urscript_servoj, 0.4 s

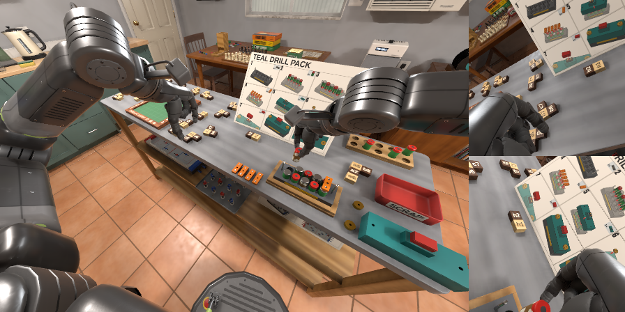R joints 130 30 -112 113 81 -57 66, 487 -39 101, 0 0 -100, 93 37 0, 8, tips 15 30 124, 15 62 125, 7 45 62, -10 42 56, -22 42 51. L joints 98 65 -55 127 79 -99 56, 421 261 170, 0 -1 -100, -100 1 0, 39, tips 15 -9 124, 15 -84 125, 6 -43 74, -10 -40 66, -21 -39 60. Torso joints 212. Base. Head 18 40. Camera 134 28 416, 64 24 -73, 31 -95 -4
servoj([2.2696, 0.5303, -1.9473, 1.9657, 1.4057, -0.9971, 1.1556]) # right
rq_move(233) # right
set_thumb([0.015, 0.030, 0.124]) # right
set_index([0.015, 0.062, 0.125]) # right
set_middle([0.007, 0.045, 0.062]) # right
set_ring([-0.010, 0.042, 0.056]) # right
set_little([-0.022, 0.042, 0.051]) # right
servoj([1.7040, 1.1391, -0.9576, 2.2146, 1.3837, -1.7281, 0.9784]) # left
rq_move(151) # left
set_thumb([0.015, -0.009, 0.124]) # left
set_index([0.015, -0.084, 0.125]) # left
set_middle([0.006, -0.043, 0.074]) # left
set_ring([-0.010, -0.040, 0.066]) # left
set_little([-0.021, -0.039, 0.060]) # left
set_torso([0.212])
set_base([0.000, 0.000, 0.0000])
set_head([0.3144, 0.6997])

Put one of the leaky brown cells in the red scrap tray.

servoj([2.3662, 0.7362, -1.9895, 2.0398, 1.4437, -1.0821, 1.1372]) # right
rq_move(255) # right
set_thumb([0.016, 0.046, 0.119]) # right
set_index([0.018, 0.047, 0.120]) # right
set_ring([-0.011, 0.042, 0.056]) # right
servoj([1.7077, 1.1377, -0.9558, 2.2138, 1.3860, -1.7315, 0.9786]) # left
set_thumb([0.016, -0.010, 0.124]) # left
set_middle([0.006, -0.044, 0.074]) # left
set_torso([0.211])
set_base([0.000, 0.000, 0.0003])
